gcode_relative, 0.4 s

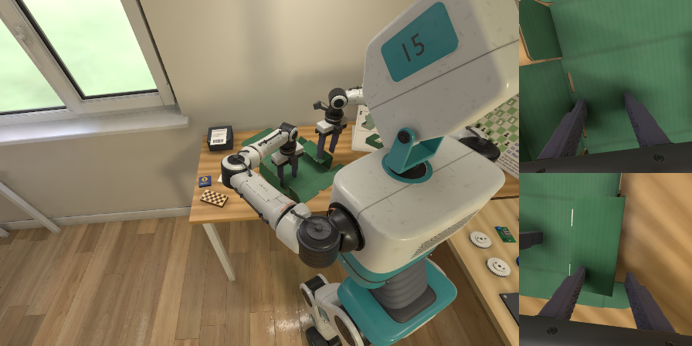R 484 -130 844, -1 10 -100, 11 -99 -10, 61. L 496 54 775, 1 0 -100, 10 -100 0, 58. Base. Camera -159 433 1648, 63 -24 -74, -45 -89 -9

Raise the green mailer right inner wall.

T1 G91 G1 X-3.8 Y35.2 Z-9.8 A5.6 B0.9 C-0.4 S49.9
T2 G91 G1 X0.0 Y0.0 Z0.0 A0.0 B0.0 C0.0 S58.1
